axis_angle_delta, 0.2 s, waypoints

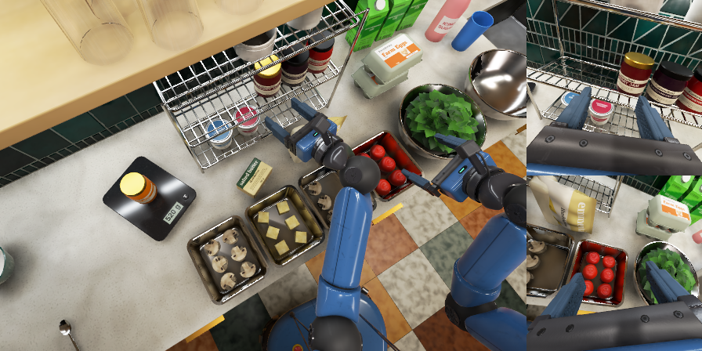R 546 -265 201, 70 -2 -71, 38 -83 40, 94. L 759 -5 222, 93 29 -24, 30 -95 -1, 69. Camera 465 171 777, 29 -13 -95, -38 -92 1

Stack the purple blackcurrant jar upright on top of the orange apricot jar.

right position: 0.0 0.0 0.0
left position: 2.9 -4.5 0.2; rotation: -0.07 0.07 -1.00 6.0
